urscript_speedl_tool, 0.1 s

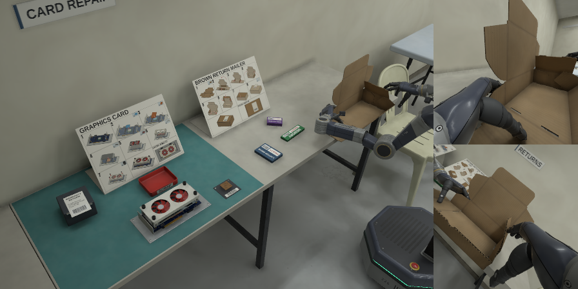R 930 1092 1731, -44 83 33, -71 -55 44, 96, tips 15 -12 123, 20 107 124, 4 107 125, -13 107 122, -28 104 102. L 633 1158 1652, 68 62 39, 16 39 -91, 96, tips 26 12 122, 21 -97 126, 4 -106 126, -13 -107 122, -28 -104 102. Base. Camera 1988, 0 63 78, 100 0 0

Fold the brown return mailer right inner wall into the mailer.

speedl(in_tool([0.039, 0.059, 0.036, 0.12, -0.25, 0.09]), a=5) # right
rq_move(0) # right
set_thumb([0.000, 0.000, 0.000]) # right
set_index([0.005, 0.010, -0.009]) # right
set_middle([0.000, 0.000, 0.000]) # right
set_ring([0.000, 0.000, 0.000]) # right
set_little([0.000, 0.000, 0.000]) # right
speedl(in_tool([0.000, 0.000, 0.000, 0.00, 0.04, 0.09]), a=5) # left
rq_move(0) # left
set_thumb([0.000, 0.000, 0.000]) # left
set_index([0.000, 0.000, 0.000]) # left
set_middle([0.000, 0.000, 0.000]) # left
set_ring([0.000, 0.000, 0.000]) # left
set_little([0.000, 0.000, 0.000]) # left
set_base([0.000, 0.000, 0.00])
